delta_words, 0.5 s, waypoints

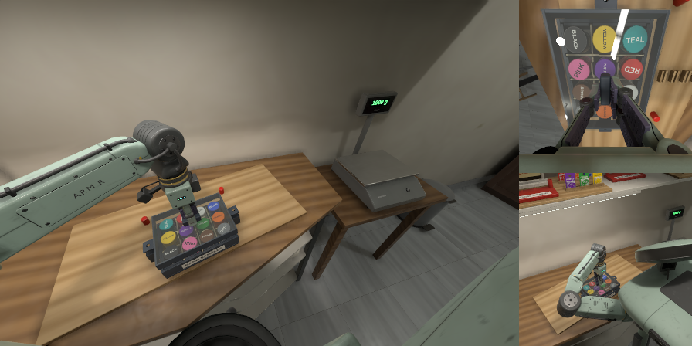R -195 414 300, 0 100 -1, -48 0 88, 16. Base. Camera 1349, 0 64 77, 100 0 0

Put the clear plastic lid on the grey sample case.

R down 16 near 1 close 15
